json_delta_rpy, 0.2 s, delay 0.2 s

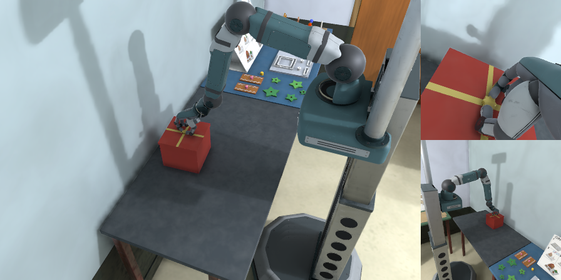R 618 38 145, 6 19 -98, 97 -22 1, 7, tips 18 31 107, 18 61 108, 7 44 63. Base. Camera 55 996 1213, 30 -64 -71, -92 -38 -4

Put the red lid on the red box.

{"arm": {"position": {"x": 0.3, "y": -0.2, "z": 0.5}, "grip": 0.14, "index": {"index_x": 0.0, "index_y": 0.9, "index_z": 0.1}, "middle": {"middle_x": 0.0, "middle_y": -0.6, "middle_z": 3.0}}}
